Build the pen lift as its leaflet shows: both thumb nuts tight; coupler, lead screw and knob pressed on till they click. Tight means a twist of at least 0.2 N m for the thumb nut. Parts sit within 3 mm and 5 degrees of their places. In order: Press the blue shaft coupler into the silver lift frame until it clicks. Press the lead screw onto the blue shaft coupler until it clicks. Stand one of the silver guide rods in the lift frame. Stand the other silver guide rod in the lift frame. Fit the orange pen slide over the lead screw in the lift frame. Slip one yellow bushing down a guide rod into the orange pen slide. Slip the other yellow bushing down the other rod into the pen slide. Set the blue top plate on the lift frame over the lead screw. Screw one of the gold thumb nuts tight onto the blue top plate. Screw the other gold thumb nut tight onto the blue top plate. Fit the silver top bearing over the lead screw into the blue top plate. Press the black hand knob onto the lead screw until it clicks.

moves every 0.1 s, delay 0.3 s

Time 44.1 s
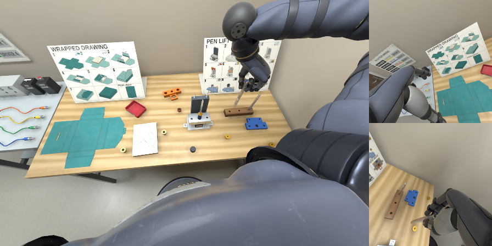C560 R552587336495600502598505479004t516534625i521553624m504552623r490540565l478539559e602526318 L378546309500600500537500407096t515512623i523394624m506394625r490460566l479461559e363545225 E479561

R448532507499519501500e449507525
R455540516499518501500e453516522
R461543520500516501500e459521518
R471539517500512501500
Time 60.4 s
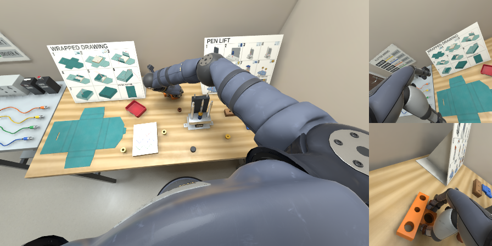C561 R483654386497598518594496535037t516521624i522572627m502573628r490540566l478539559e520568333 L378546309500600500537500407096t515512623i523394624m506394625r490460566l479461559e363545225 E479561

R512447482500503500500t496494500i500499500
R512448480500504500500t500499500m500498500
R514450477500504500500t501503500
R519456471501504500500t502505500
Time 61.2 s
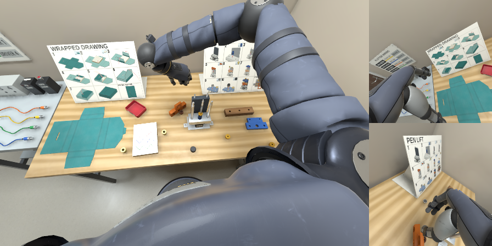C561 R495611367497598521597497525030t514520624i521562626m502567627r490540566l478539559e543538340 L378546309500600500537500407096t515512623i523394624m506394625r490460566l479461559e363545225 E479561

R530485454500506499500e517476492
R530490453501506500500e513477491
R529496455501506500500e511485493
R523503465500505499500
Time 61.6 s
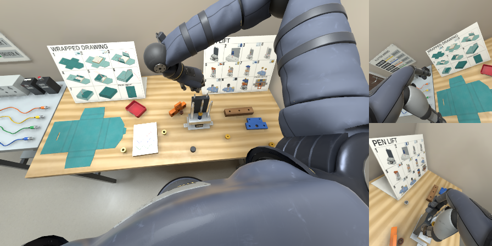C560 R506602351499597524598497518029t514521624i521562626m502567627r490540566l478539559e551523337 L378546309500600500537500407096t515512623i523394624m506394625r490460566l479461559e363545225 E479561

R515508477499504499500
R507507489499502500500
hold
hold
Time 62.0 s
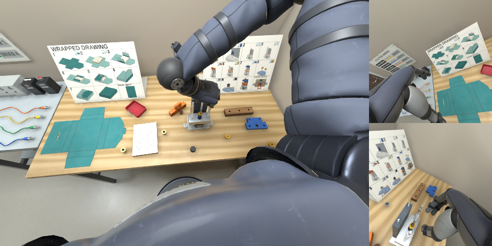C560 R518600331501597526599497510029t514521624i521562626m502567627r490540566l478539559e556517335 L378546309500600500537500407096t515512623i523394624m506394625r490460566l479461559e363545226 E479561

hold
hold
Rt500497501i499506502m500496498
Rt500487502i498521503m502483486
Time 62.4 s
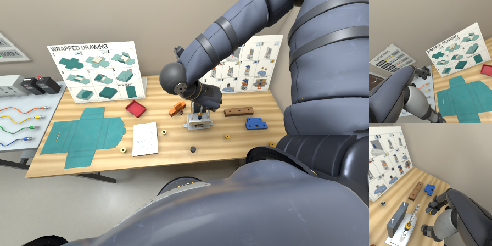C561 R520601329501597525600497509029t514521624i521562626m502567627r490540566l478539559e557518335 L378546309500600500537500407096t515512623i523394624m506394625r490460566l479461559e363545225 E479561

Rt501475500i496534500m503477467
Rt501472498i495534496m503485458
Rt501480497i496522495m501496466
Rm501500482
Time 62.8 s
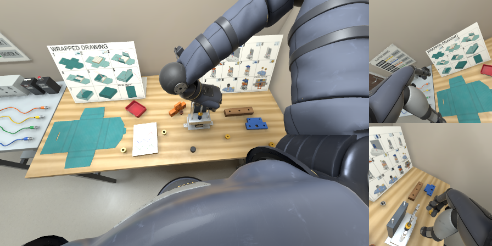C561 R520601329501597525600497509038t514513626i520577629m504554618r490540566l478539559e557518335 L378546309500600500537500407096t515512623i523394624m506394625r490460566l479461559e363545225 E479561

Rm500499492
hold
R499500501t500503501i500496501
R495496505497498499500t500511501i500489501
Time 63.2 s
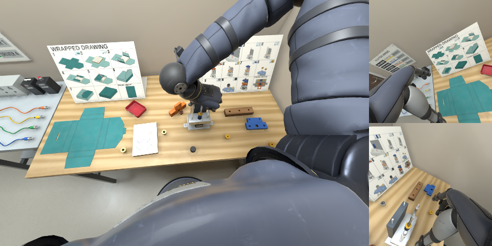C561 R520601329501597525600497509071t515488623i515605624m506544577r490540566l478539559e557518335 L378546309500600500537500407096t515512623i523394624m506394625r490460566l479461559e363545225 E479561

R490494511492494498500i500488501
R482500520487490497500t500512500i500487500
R476508528483487496500t500511500i500487500
R473511531481486495500t500512500i500494500
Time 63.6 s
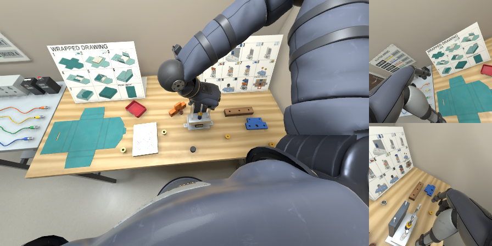C561 R518600331501598522599496511060t515495625i515597625m506543575r490540566l478539559e557518335 L378546309500600500537500407096t515512623i523394624m506394625r490460566l479461559e363545225 E479561

R472512531481485494500t500506500i500495500
R472514530481485493500t500504500
R472518529482485491500t500502500i500495500m500500499
R473527528483485490500t501512499i501487499m500500497r500500498l501500498
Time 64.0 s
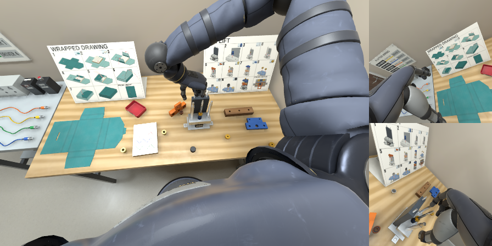C561 R507604342507600495595495531040t515509624i515584625m506543575r490540566l478539559e552522337 L378546309500600500537500407096t515512623i523394624m506394625r490460566l479461559e363545225 E479561

R475537526484485490500t500502500i500497500m500500499r500501500l501500500
R478546522486486490500t500498500i500504500m500500501r500500501l500500501
R481549518488488491500r500500501
R487542512492491494500
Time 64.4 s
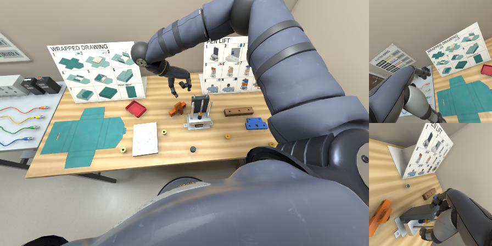C560 R496613354525592471584494553028t515516624i516575625m506543573r490540565l479539558e536533339 L378546309500600500537500407096t515512623i523394624m506394625r490460566l479461559e363545225 E479561

R492532507496494496500
R497517503
R500506500500499500500
hold
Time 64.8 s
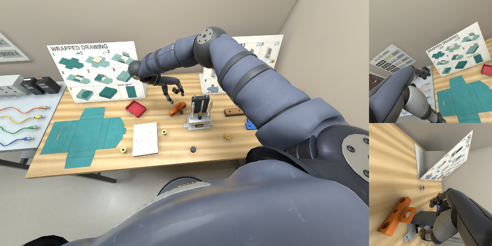C561 R490630360540583461575495566035t515512624i516581625m506543574r490540566l478539560e517552334 L378547309500600500537500407096t515512623i523394624m506394625r490460566l479461559e363545225 E479561

R500500500
R499502501
R499512501e501515498
R500522500e502525496
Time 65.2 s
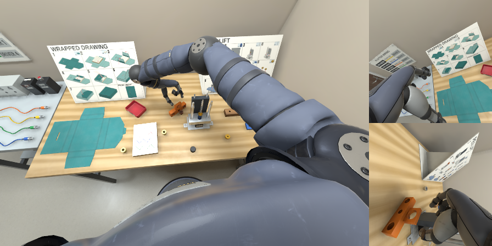C561 R489635361542582461573495568036t515512624i516581625m506543574r490540566l478539560e514556333 L378546309500600500537500407096t515512623i523394624m506394625r490460566l479461559e363545225 E479561

R501525500500500501500e501527496
R500522500e500523495
R500513500
R500504500501500500500
